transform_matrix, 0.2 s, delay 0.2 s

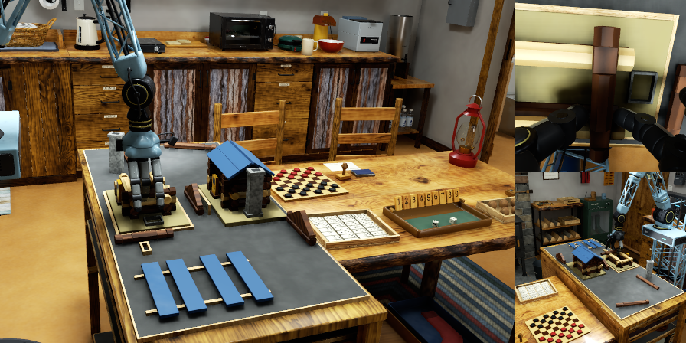R 477 -76 957, 1 -3 -100, 1 -100 3, 27, tips 0 -26 175, 30 95 176, 0 25 178, -30 99 175. Camera 226 -1469 1564, 37 86 -36, 93 -37 7
matrix: 1.000 0.006 0.009 0.477 0.006 -1.000 -0.031 -0.076 0.009 0.031 -0.999 0.957; gripper: 0.027; thumb: 0.000 -0.026 0.175; index: 0.030 0.095 0.176; middle: 0.000 0.025 0.178; ring: -0.030 0.099 0.175

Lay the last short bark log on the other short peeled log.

matrix: 1.000 0.007 0.009 0.477 0.007 -1.000 -0.029 -0.076 0.009 0.029 -1.000 0.957; gripper: 0.031; thumb: 0.000 -0.028 0.176; index: 0.030 0.120 0.160; middle: 0.000 0.026 0.178; ring: -0.030 0.121 0.160
